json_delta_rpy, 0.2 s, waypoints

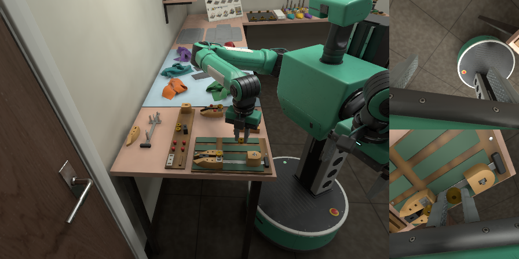R 473 70 934, -1 0 -100, -64 77 0, 22. L 398 400 1058, 0 0 -100, 0 -100 0, 110. Base. Camera 828 599 1492, -25 -74 -63, -93 37 -7

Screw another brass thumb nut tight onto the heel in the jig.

{"right": {"position": {"x": -17.2, "y": 24.4, "z": -2.9}, "rotation": {"roll": 0.4, "pitch": 0.0, "yaw": 15.5}, "grip": 0.00}, "left": {"position": {"x": 0.2, "y": -0.5, "z": 0.2}, "rotation": {"roll": 0.1, "pitch": -0.1, "yaw": 0.0}}, "base": {"forward": -0.1, "left": 0.0, "turn_left": 0.0}}
